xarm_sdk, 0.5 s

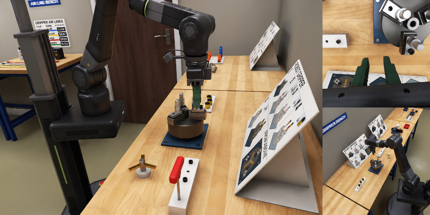R 519 -333 182, 0 1 -100, 18 98 1, 26. Base. Camera 459 -1055 495, -7 91 -41, 100 4 -8
arm.set_servo_cartesian([519.5, -332.9, 182.1, 179.6, 0.1, 169.6])
arm.set_gripper_position(201)
base.move(0.0, 0.0, 0.0)

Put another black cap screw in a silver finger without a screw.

arm.set_servo_cartesian([494.4, -422.7, 108.8, 180.1, 0.1, 174.9])
base.move(0.0, -0.1, 0.0)
